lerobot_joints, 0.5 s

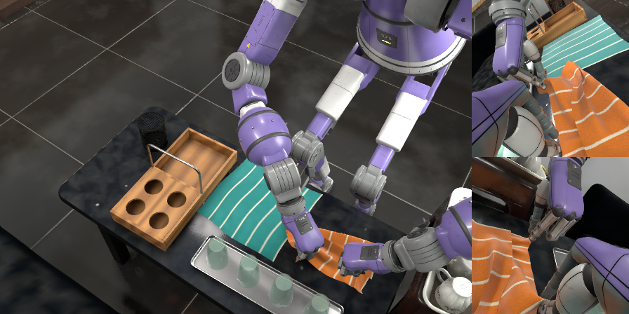R joints 69 15 -66 81 44 -45 -16, 469 90 492, 2 4 -100, 38 93 4, 0, tips 14 31 124, 18 45 123, 7 45 63, -10 43 56. L joints 73 58 -75 93 92 -31 -55, 441 202 495, 0 0 -100, -35 94 0, 0, tips 14 -36 124, 18 -54 126, 6 -44 73, -10 -41 65. Torso joints 231. Base. Camera 958 252 1485, -49 -38 -79, -61 79 0
{"right_j1.pos": 69.2, "right_j2.pos": 15.0, "right_j3.pos": -66.0, "right_j4.pos": 81.1, "right_j5.pos": 44.4, "right_j6.pos": -44.6, "right_j7.pos": -15.6, "right_grip.pos": 0, "right_thumb_x.pos": 13.9, "right_thumb_y.pos": 30.8, "right_thumb_z.pos": 124.2, "right_index_x.pos": 17.7, "right_index_y.pos": 44.6, "right_index_z.pos": 123.4, "right_middle_x.pos": 6.5, "right_middle_y.pos": 44.8, "right_middle_z.pos": 62.9, "right_ring_x.pos": -10.1, "right_ring_y.pos": 43.1, "right_ring_z.pos": 55.9, "left_j1.pos": 73.2, "left_j2.pos": 57.8, "left_j3.pos": -75.3, "left_j4.pos": 92.8, "left_j5.pos": 92.4, "left_j6.pos": -31.5, "left_j7.pos": -55.0, "left_grip.pos": 0, "left_thumb_x.pos": 13.6, "left_thumb_y.pos": -35.6, "left_thumb_z.pos": 124.2, "left_index_x.pos": 17.7, "left_index_y.pos": -54.2, "left_index_z.pos": 126.4, "left_middle_x.pos": 6.3, "left_middle_y.pos": -43.6, "left_middle_z.pos": 72.8, "left_ring_x.pos": -10.0, "left_ring_y.pos": -40.7, "left_ring_z.pos": 64.6, "t1.pos": 230.7, "forward.pos": 0.0, "left.pos": 0.0, "turn_left.pos": 0.0}

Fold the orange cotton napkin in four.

{"right_j1.pos": 66.6, "right_j2.pos": 17.0, "right_j3.pos": -65.9, "right_j4.pos": 79.3, "right_j5.pos": 50.6, "right_j6.pos": -34.1, "right_j7.pos": -23.2, "right_grip.pos": 0, "right_thumb_x.pos": 16.5, "right_thumb_y.pos": 47.8, "right_thumb_z.pos": 119.2, "right_index_x.pos": 19.7, "right_index_y.pos": 31.6, "right_index_z.pos": 117.4, "right_middle_x.pos": 6.5, "right_middle_y.pos": 44.5, "right_middle_z.pos": 63.5, "right_ring_x.pos": -10.1, "right_ring_y.pos": 42.4, "right_ring_z.pos": 56.5, "left_j1.pos": 73.0, "left_j2.pos": 56.6, "left_j3.pos": -73.9, "left_j4.pos": 89.9, "left_j5.pos": 97.5, "left_j6.pos": -35.3, "left_j7.pos": -64.1, "left_grip.pos": 33, "left_thumb_x.pos": 14.2, "left_thumb_y.pos": -14.7, "left_thumb_z.pos": 124.4, "left_index_x.pos": 15.6, "left_index_y.pos": -79.5, "left_index_z.pos": 126.1, "left_middle_x.pos": 6.3, "left_middle_y.pos": -43.6, "left_middle_z.pos": 73.7, "left_ring_x.pos": -10.0, "left_ring_y.pos": -40.3, "left_ring_z.pos": 65.5, "t1.pos": 230.7, "forward.pos": 0.1, "left.pos": -0.1, "turn_left.pos": 0.0}
